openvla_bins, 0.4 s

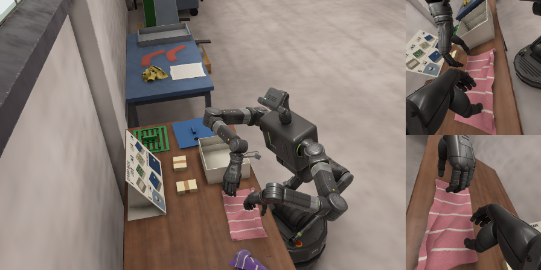R 162 272 1783, 8 81 58, -40 56 -73, 45, tips 15 17 125, 21 76 126, 4 76 126, -13 77 122, -27 78 109. L 254 345 1669, 7 81 58, 59 43 -68, 44, tips 15 -17 124, 21 -76 125, 4 -76 125, -13 -77 122, -28 -79 109. Base. Camera 1356, -7 -81 -58

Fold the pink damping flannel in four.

105 164 110 123 71 89 118 128 128 128 128 128 128 128 128 128 128 128 128 128 128 128 118 126 161 134 186 170 118 128 128 128 128 128 128 128 128 128 128 128 128 128 128 128 128 128 128
